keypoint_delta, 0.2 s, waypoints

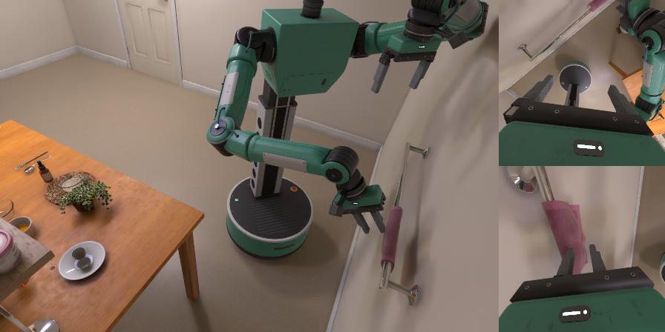R 367 604 450, 57 76 -30, -68 65 36, 30. L 399 318 689, 0 100 0, -95 0 -30, 110. Camera 1727, 4 67 74, 100 -7 0

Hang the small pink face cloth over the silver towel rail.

R499498501503498498496503501 L500500500500500500500500500
